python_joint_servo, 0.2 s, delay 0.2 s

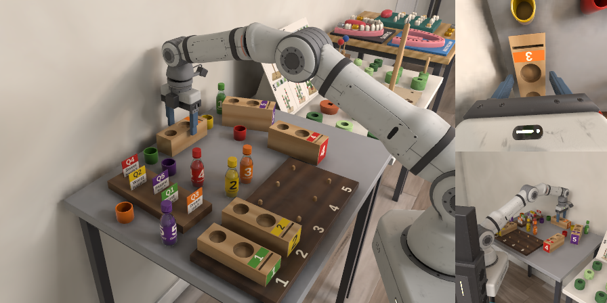R joints 35 60 48 0 72 -92, 661 -416 837, 1 0 -100, -84 54 -1, 76. Torso joints 399. Base. Camera 471 610 1417, 5 -84 -54, -100 -6 1
arm.servo_j([0.605, 1.048, 0.830, 0.000, 1.257, -1.610])
arm.gripper.move(0.076)
torso.move(0.399)
base.move(0.000, 0.000, 0.000)

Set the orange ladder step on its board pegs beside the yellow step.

arm.servo_j([0.605, 1.062, 0.843, 0.000, 1.229, -1.609])
